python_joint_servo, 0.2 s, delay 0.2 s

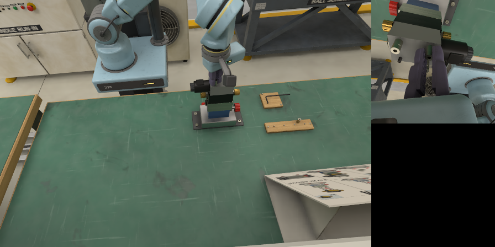R joints -87 54 -83 89 23 102 125, 441 370 217, 0 1 -100, 41 -91 -1, 9. Torso joints 472. Base. Camera 873 287 654, -56 -1 -83, 6 100 -5
arm.servo_j([-1.512, 0.946, -1.444, 1.557, 0.396, 1.781, 2.187])
arm.gripper.move(0.009)
torso.move(0.472)
base.move(0.000, 0.000, 0.000)

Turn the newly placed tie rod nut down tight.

arm.servo_j([-1.487, 0.887, -1.353, 1.551, 0.365, 1.702, 1.934])
arm.gripper.move(0.024)
